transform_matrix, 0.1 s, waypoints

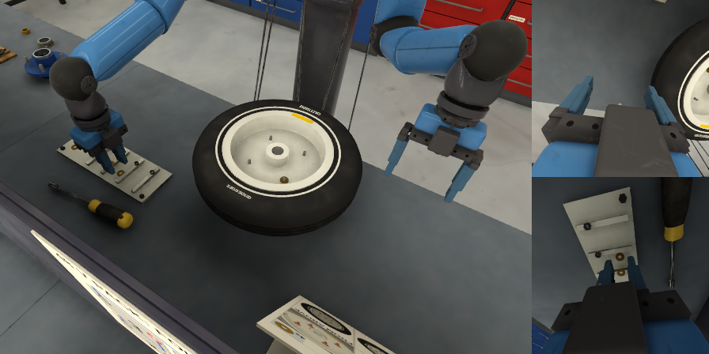R 611 -172 45, -1 1 -100, 100 -1 -1, 27. L 416 420 184, 25 0 -97, 0 -100 0, 94. Base. Camera 881 382 638, -55 -32 -77, -53 85 3
right matrix: 0.011 1.000 -0.009 0.611 1.000 -0.011 0.006 -0.172 0.006 -0.009 -1.000 0.045; gripper: 0.027
left matrix: 0.969 0.003 0.247 0.416 0.002 -1.000 0.002 0.420 0.247 -0.002 -0.969 0.184; gripper: 0.094
base: 0.000 0.000 0.000

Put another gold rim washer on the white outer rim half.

right matrix: 0.000 1.000 -0.003 0.612 1.000 0.000 0.001 -0.172 0.001 -0.003 -1.000 0.038
left matrix: 0.967 0.007 0.255 0.416 0.005 -1.000 0.009 0.420 0.255 -0.008 -0.967 0.183
